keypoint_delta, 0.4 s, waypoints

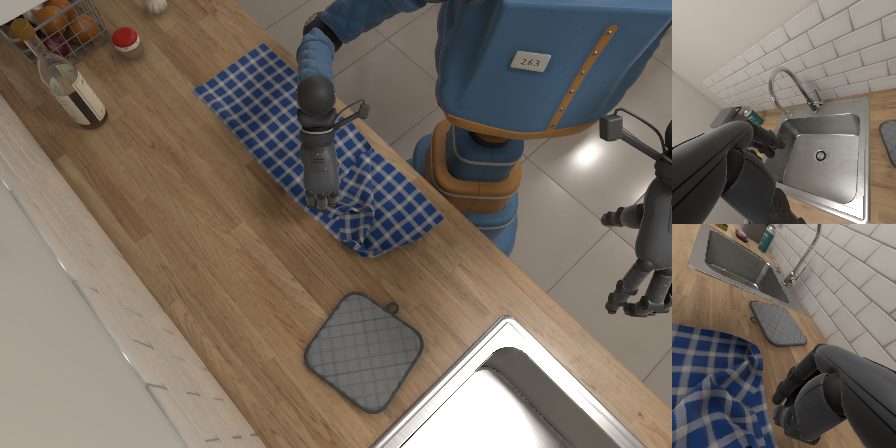R -17 906 431, 0 100 -4, 2 -4 -100, 0, tips 16 40 121, 24 56 126, 6 54 125, -13 51 121. L 365 604 196, 0 100 0, 6 0 100, 96, tips 17 13 122, 29 -106 123, 6 -107 125, -18 -107 121. Camera 990, 0 92 38, 100 0 0

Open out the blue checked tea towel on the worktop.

R501502501500499508500499492t500492501i501506499m500507500r499508500 L500500499500499501500500501
